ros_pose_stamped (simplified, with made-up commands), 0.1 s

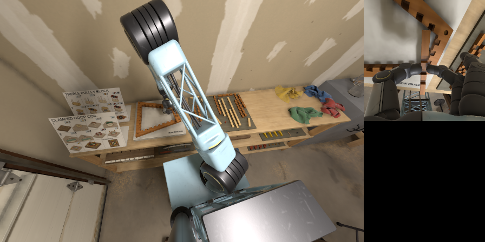R 622 86 112, 1 -15 -99, 14 -98 15, 8, tips 0 -17 158, 30 94 176, 0 14 160, -30 97 176. Base. Head -16 57. Camera 7 185 929, 52 -15 -84, -27 -96 0
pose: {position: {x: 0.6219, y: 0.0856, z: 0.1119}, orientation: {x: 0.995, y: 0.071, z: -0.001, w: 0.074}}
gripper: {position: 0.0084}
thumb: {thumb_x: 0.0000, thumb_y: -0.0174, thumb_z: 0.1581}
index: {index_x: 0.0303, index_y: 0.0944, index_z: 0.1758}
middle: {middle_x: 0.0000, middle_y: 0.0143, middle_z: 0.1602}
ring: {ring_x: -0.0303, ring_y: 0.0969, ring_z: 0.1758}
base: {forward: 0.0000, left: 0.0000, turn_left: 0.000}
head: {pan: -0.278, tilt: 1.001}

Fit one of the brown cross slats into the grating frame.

pose: {position: {x: 0.6525, y: 0.1352, z: 0.1038}, orientation: {x: 0.997, y: -0.025, z: -0.006, w: 0.079}}
gripper: {position: 0.0000}
thumb: {thumb_x: 0.0000, thumb_y: -0.0126, thumb_z: 0.1558}
index: {index_x: 0.0303, index_y: 0.0945, index_z: 0.1758}
middle: {middle_x: 0.0000, middle_y: 0.0064, middle_z: 0.1560}
ring: {ring_x: -0.0303, ring_y: 0.0965, ring_z: 0.1761}
